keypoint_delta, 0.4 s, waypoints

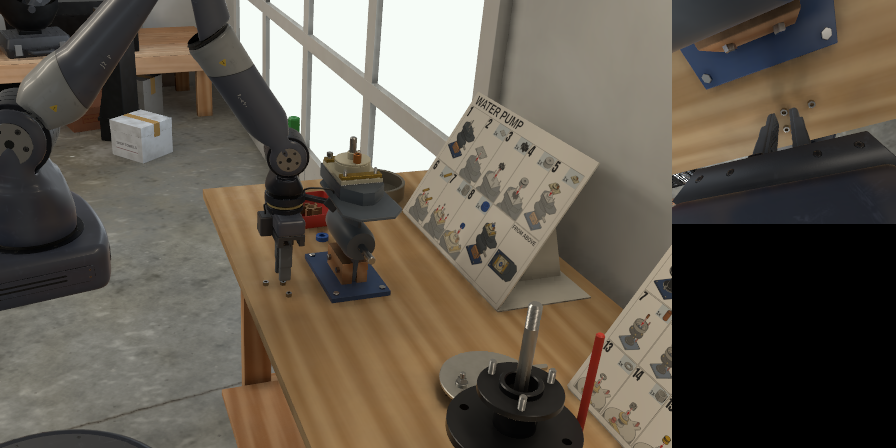R -66 671 1196, -1 100 0, 29 0 -96, 19. Base. Camera 700, 2 43 90, 100 -4 0

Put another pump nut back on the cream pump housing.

R501514500501501499499501499 B500500500
